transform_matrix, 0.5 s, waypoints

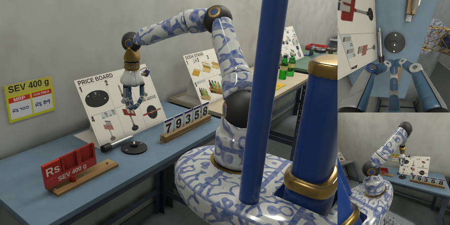R 548 -33 191, 1 0 -100, -90 43 0, 0, tips 0 -7 147, 7 4 147, -6 4 147. Base. Camera -352 843 664, 59 -72 -37, -77 -64 2
matrix: -0.426 -0.905 0.007 0.548 -0.905 0.426 0.003 -0.033 -0.005 -0.005 -1.000 0.191; gripper: 0.000; thumb: 0.000 -0.007 0.147; index: 0.007 0.004 0.147; middle: -0.006 0.004 0.147
base: 0.000 0.000 0.000

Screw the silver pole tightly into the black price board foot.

matrix: -0.574 -0.819 0.002 0.556 -0.819 0.574 0.009 -0.031 -0.008 0.004 -1.000 0.182; gripper: 0.034; thumb: 0.000 -0.028 0.147; index: 0.024 0.014 0.147; middle: -0.024 0.015 0.147
